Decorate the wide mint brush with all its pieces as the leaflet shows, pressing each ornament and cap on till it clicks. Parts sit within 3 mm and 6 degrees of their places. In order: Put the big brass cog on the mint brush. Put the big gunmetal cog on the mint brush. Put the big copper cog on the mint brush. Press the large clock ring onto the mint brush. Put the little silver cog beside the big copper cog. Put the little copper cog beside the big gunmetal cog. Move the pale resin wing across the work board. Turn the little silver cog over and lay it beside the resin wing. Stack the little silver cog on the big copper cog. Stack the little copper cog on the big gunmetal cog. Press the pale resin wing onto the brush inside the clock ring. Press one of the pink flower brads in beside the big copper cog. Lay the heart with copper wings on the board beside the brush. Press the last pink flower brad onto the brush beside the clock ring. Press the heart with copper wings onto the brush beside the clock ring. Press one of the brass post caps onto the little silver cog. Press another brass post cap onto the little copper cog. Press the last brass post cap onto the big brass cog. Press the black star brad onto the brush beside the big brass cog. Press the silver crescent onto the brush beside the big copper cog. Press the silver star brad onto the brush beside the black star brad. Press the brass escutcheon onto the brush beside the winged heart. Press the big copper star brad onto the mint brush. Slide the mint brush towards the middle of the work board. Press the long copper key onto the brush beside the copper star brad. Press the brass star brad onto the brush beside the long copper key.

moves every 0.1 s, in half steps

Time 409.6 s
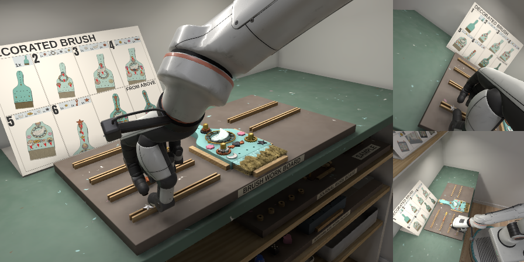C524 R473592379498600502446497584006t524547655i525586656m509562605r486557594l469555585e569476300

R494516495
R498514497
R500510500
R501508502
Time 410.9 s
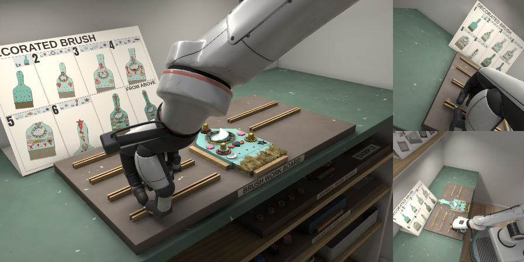C524 R473595378498600502445497584001t524549655i526581657m509562605r486557594l470555585e567476302

Rt501510495i501492495m500499495l501501496
Rt501506497i501495497r500500496
Rt501505498i501496498m500500495r500500496l501501496
Rm500500495r500500496
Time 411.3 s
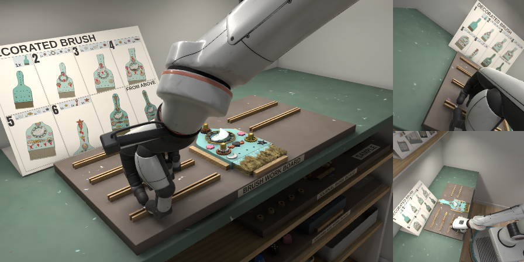C524 R473596378498600502445497584000t524550654i526581657m509561601r486557590l470556581e567476302

Rr500500496l501501497
Rm500500496r500501496l500501497
Rm500500496r500501496l500501497
R502496499
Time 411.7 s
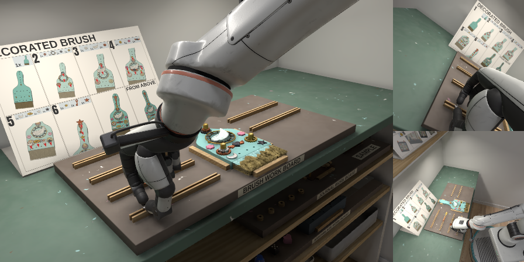C524 R473596378498600502445497584000t525550654i526581657m509561594r486558584l470558576e567476302

R502492499m500501496r499501496l500501497
R500490500
hold
Rt500504498m500502498r500502498l500501499
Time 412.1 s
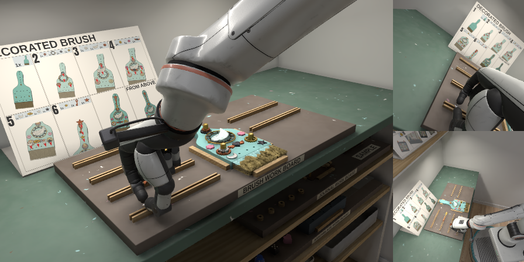C524 R473594378498600502445497584001t525550654i526582657m509562590r486559581l469559573e568476301

hold
hold
R502488499
R504476502
R518474516i501495497r499501500
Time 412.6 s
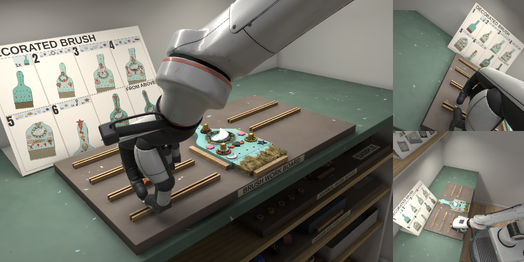C524 R473592378498600502445497584002t525550654i526582657m509564589r486560579l469560572e569476300

R536482536
R557486555
R569488566t501506498
R576490572t501507497i501494497
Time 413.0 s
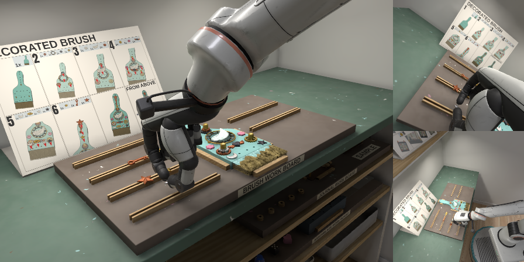C524 R484589389497600501445498584002t525550654i526581657m509564589r485561580l469560573e570477297

R577492574t501508496i501493496
R578496572t501509496i502492496
R579498574t501510495i502491495
R578500572t501511495i502490494
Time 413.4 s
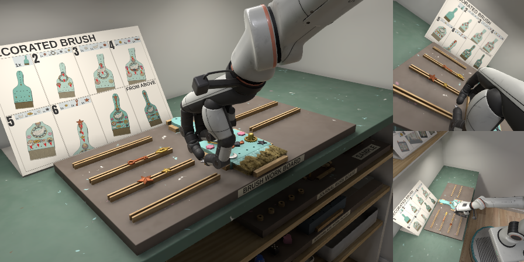C524 R500587405497600501445497584002t525550654i526581657m509564589r485561580l469560573e566476298

R579500574t501512495i502489494
R578504572
R574506570
R565508560
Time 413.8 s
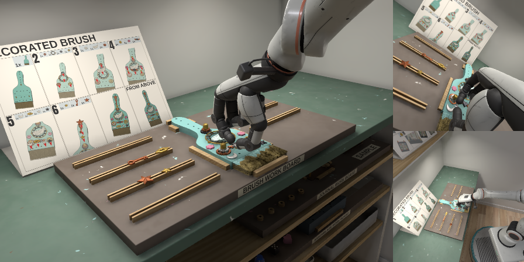C524 R517588421497600501445497583002t525550655i527582657m509564589r485561580l469560573e562476306

R551510547
R536514531
R521514520
R508508509
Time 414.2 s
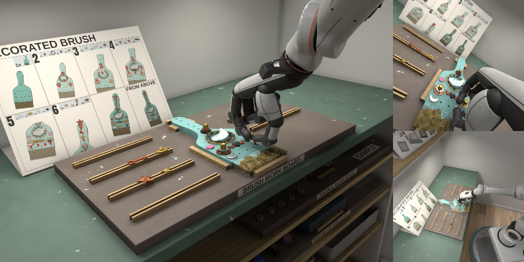C524 R525591428497600501445497583002t525550655i527582657m509564589r485561580l469560573e561476314

R503502501t500510495i500490495r500501499
Rt500506497i500493497l500500499
Rt500505498i500495498
hold
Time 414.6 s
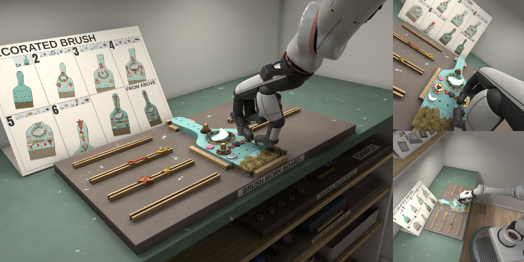C524 R526591429498600502445497584002t524550655i526582657m509564589r485561579l468560572e561476314

Rl501500500
hold
R499500498500496500500
R499502498
R500504500
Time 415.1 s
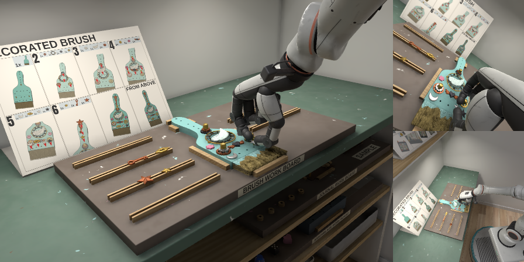C524 R526591429498600502444497583002t524550655i526582657m509564589r486562579l468560572e561476314

R500506500
R500508500
R501508497
R501506497
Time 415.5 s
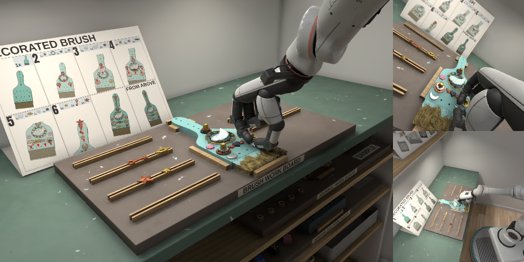C524 R526593429498600502444497583002t524550655i526581657m509564589r486562579l468560572e561476315

R500504500t501506498i501494497
hold
Rt501507497i502493496
Rt501508496i502492496
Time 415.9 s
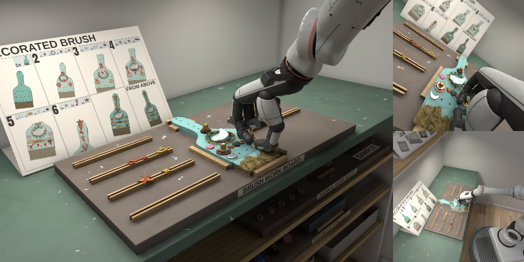C524 R526593429498600502444497583002t525550655i526581657m509564589r486562579l468560572e561476316

Rt501509496i502491495
R499502498500496500500t501511495i502489494
R499500498501494502500t501512495
R499504498501494502500
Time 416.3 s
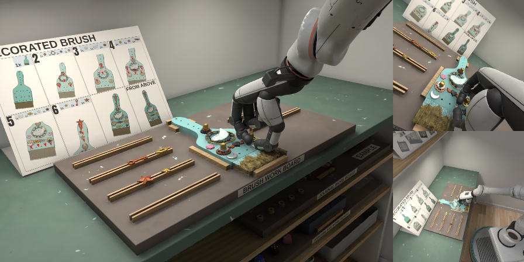C524 R526593429497600502442497581002t525550655i526581657m509564589r486562579l468560572e561476316

R499508498t501510496i501490495
R499514498t501509496i501491495
R499518498499500498500i501490495
R502520499t501511496
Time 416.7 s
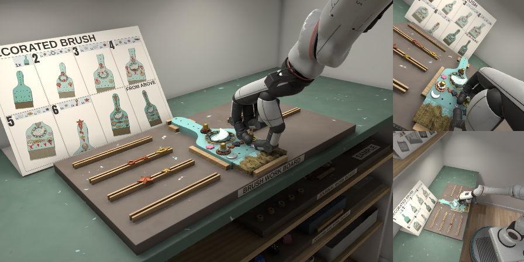C524 R526594429497600503441496580002t525549654i526581656m509564589r486562579l468560572e561476317

R501522497t501512495i502489495
R501522497
hold
R501522497
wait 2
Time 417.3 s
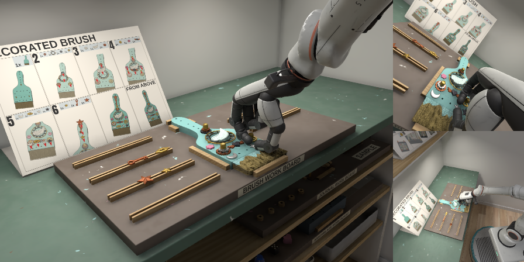C524 R526594429497600502441496580002t525549654i526581655m509564589r486562579l468560572e560476317

R501510497t500506498i501494498
R501500497t500500501i500499500
R501496497t500499500i500501500
R501494497t500498500i500502500
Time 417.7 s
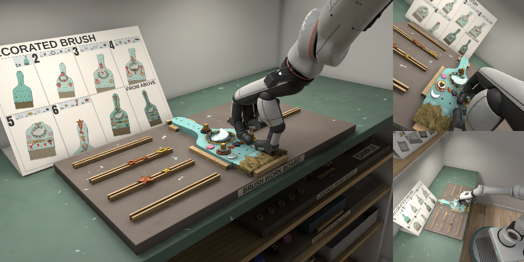C524 R526594429498600502440497580003t525549654i526581656m509564589r486562579l468560572e561477317

R501486497t500498499
R497478499i500503500m500499503r500499502l500499502
R479472502t499500500m500498509r500498506l500499504
R456470503i499502501m500497511r501495507l501497508
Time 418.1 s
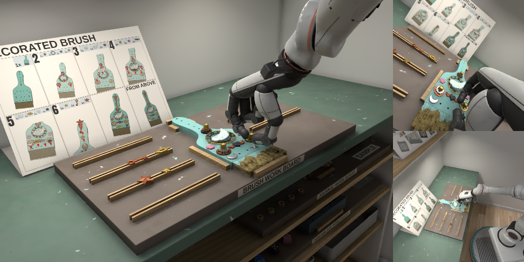C524 R523589429498600502441497580005t525547654i526585656m509562595r486560583l468559575e561476315

R426474505500498500500m500498510r500497508l501498505
R404482508i499501501m500500503r500500506l502497505
R395490509m500500503r500500506l501498504
R394492507m500500503r500500503l501498504
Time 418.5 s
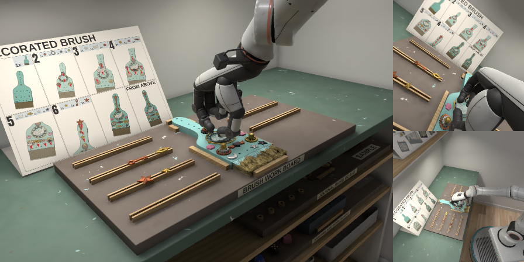C524 R502586431498600501440498580005t524547654i525586657m509561601r486557591l470555582e558477318

R392498505501498502500m500500503r500500503l500500503
R395504506m499501503r500500502
R407510505
R426512505502498503500l501500501
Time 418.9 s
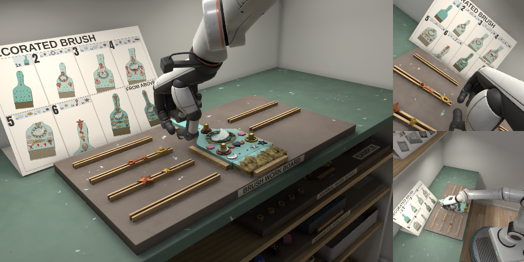C524 R481587432499600501439498579005t524547654i525586657m509561605r486557594l469555584e551479326

R452514504m500501501
R474514501
R489510498
hold
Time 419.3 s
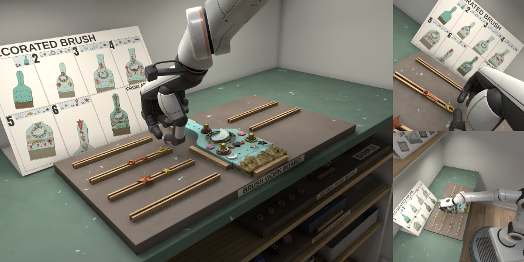C524 R476590433498600502439497579005t524547654i525586657m509562605r486557594l470555585e548480329

hold
hold
R502498499500500500500
R502500499
R499506498
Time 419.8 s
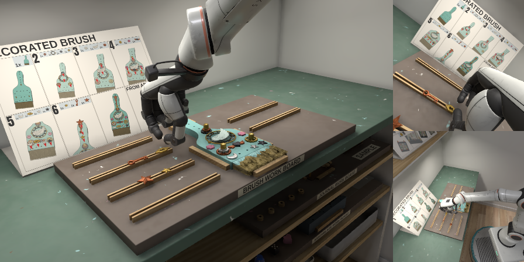C524 R476590433498600502439497579005t524547654i525586657m509562605r486557594l470555585e548480329

R497514495
R497518495
R497518495
R498514497
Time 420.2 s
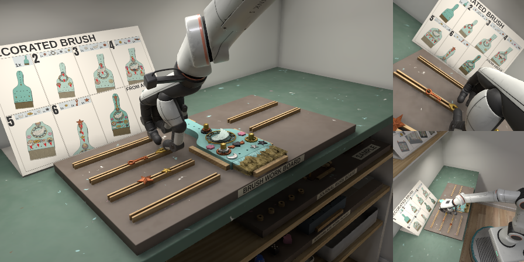C524 R475594432498600502439497579005t524547654i525586657m509562605r486557594l470555585e547480330

R499510498
hold
R502502499
hold
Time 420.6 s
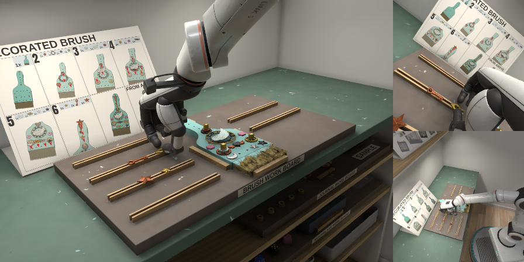C524 R475595432498600502439497579005t524547654i525586657m509562605r486557594l470555585e547481331

Rt501505501i501494500
hold
Rt500504500i501494499
Rt500499499i501494499
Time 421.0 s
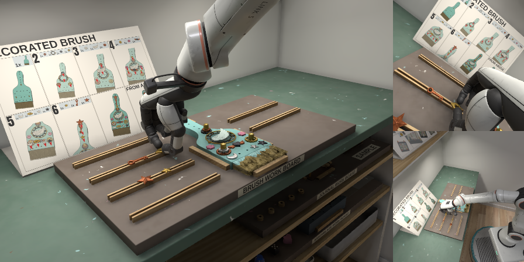C524 R475595432498600502439497579000t525550656i526582657m509562605r486557594l470555585e547481331

Rt500503498i500496498m500500499r500500499l500501499
Rt501505497i501495497m500500496r500500496l500501497
R501500497t500505498i500498498m500500495l501500496
Rt501506498i501496498r500500496l501500496
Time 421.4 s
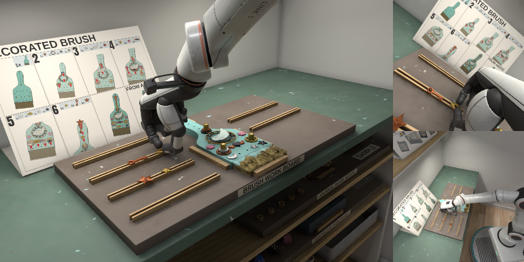C524 R475595432498600502439497579001t524549655i526581657m509562602r486557591l470556582e547481331

Ri501495498m500500496r500501496l500501497
Rt501507498i501494498m500500496
Rt501507497r499501497l500501498
R500498500t501508497i501493497m500500497r499501497l500501498
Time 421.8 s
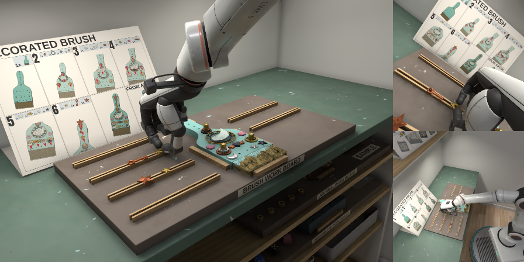C524 R475595432498600502439497579000t524550655i526581657m509562597r486558587l469557579e547481331

R500492500
R502490499t501509496i501492496m500501497r500501497l501501498
hold
Rt502511495i502490495m500501498r500501498l501500498
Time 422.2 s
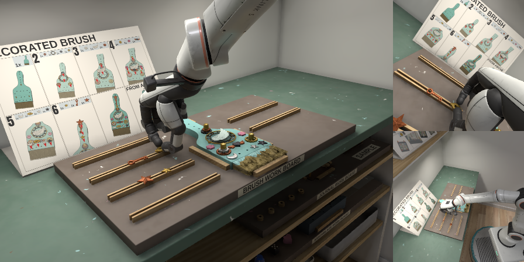C524 R475594432498600502439497579001t524550655i526581657m509563594r486559584l470558576e547480330

hold
Rt501512494i502489494m500500498r500501498l500501498
R500492500
R500480500t502513494i502488494m500501497r500501497l500501498
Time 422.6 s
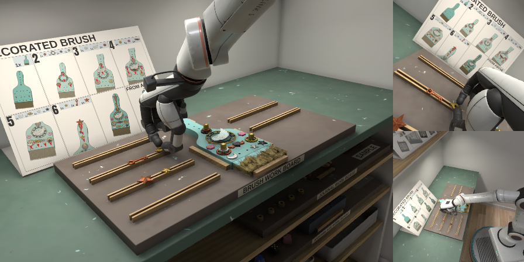C524 R475594432498600502439497579001t524550655i526581657m509563592r486560582l469559574e547480330

R512470497
R533470492
R560472488
R582472485
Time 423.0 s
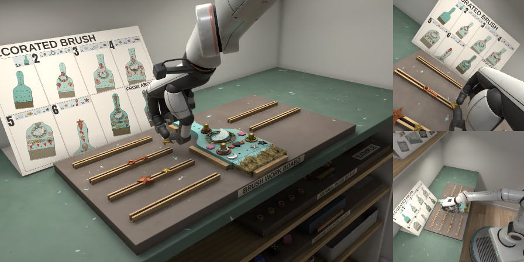C524 R481588431497600503439496579001t524550655i526581658m509564590r486560580l469559573e551478325

R597474482
R601480482
R603490481
R603500481
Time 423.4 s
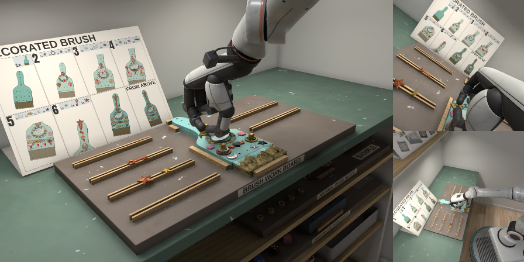C524 R502583427497600503439495579001t524550655i526581658m509564590r486560580l469559573e559476314

R592510483
R573524487
R549532491
R525532495
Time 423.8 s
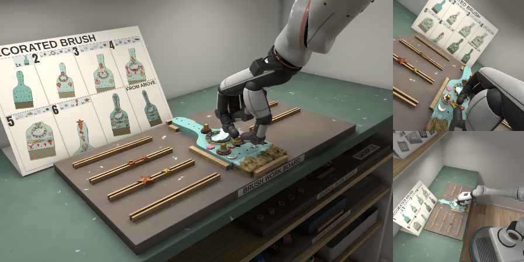C524 R518588424497600503439496579001t524550655i526581658m509564590r486560580l469559573e561476310

R509522499
R503512498
hold
hold
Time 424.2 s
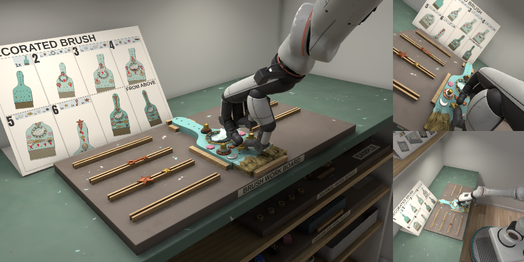C524 R520591424497600502439497579001t524550655i526581658m509564590r486560580l469559573e561476311

hold
R500500500499498498500
hold
R500502500500498500500
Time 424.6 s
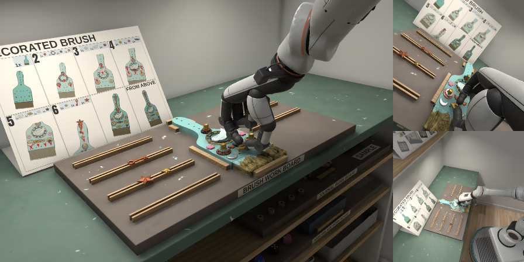C524 R520591424498600502438498578001t524550655i526581658m509564590r486560580l469559573e561476312

R502504499
R502506499
R499508498
R499508498
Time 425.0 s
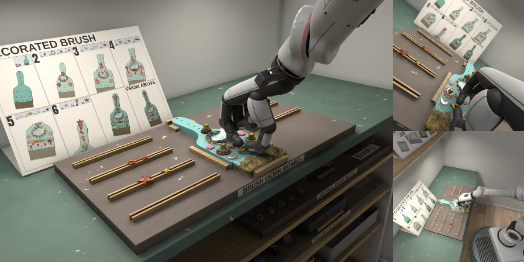C524 R520592424498600502437497578001t524550655i526581658m509564590r486560580l469559573e561476313

R500508500
R500506500
hold
hold
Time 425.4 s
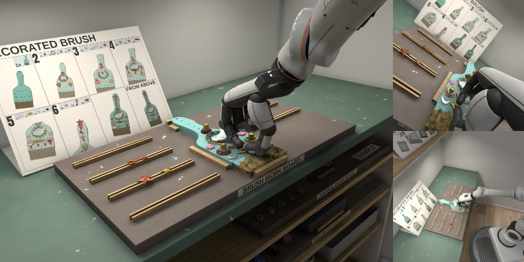C524 R520593424498600502437497578001t525550655i526581657m509564590r486560580l469559573e560476313

R500506500
R500512500
R500516500
R500520500
